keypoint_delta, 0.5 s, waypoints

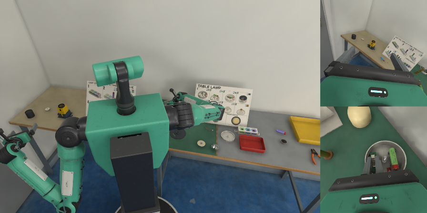R 43 1085 1364, -55 74 38, 57 0 82, 11. L -747 770 779, -24 21 95, 94 -19 28, 110. Base. Camera 1945, -1 62 78, 100 2 0

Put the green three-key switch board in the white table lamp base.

R500502500492500488509500512 L500500500500500500500500500 B500500500
